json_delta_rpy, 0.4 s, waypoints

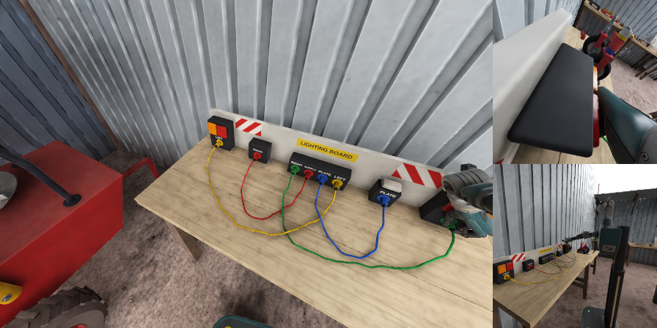R 545 -603 48, 16 -2 -99, -43 -90 -5, 13, tips 14 35 123, 24 64 126, 5 62 124, -10 43 56, -22 42 51. Base. Camera 125 12 620, 69 16 -71, 22 -97 0

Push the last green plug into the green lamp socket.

{"arm": {"position": {"x": 14.2, "y": 1.9, "z": 2.9}, "rotation": {"roll": 0.4, "pitch": -0.6, "yaw": 1.0}, "grip": 0.00, "thumb": {"thumb_x": 4.2, "thumb_y": 20.8, "thumb_z": -7.8}, "index": {"index_x": -1.9, "index_y": -15.9, "index_z": -5.4}, "middle": {"middle_x": 0.7, "middle_y": -10.6, "middle_z": -4.5}, "ring": {"ring_x": -0.1, "ring_y": 0.2, "ring_z": -0.1}, "little": {"little_x": 0.5, "little_y": -0.6, "little_z": 0.1}}, "base": {"forward": 0.1, "left": 0.0, "turn_left": 0.0}}
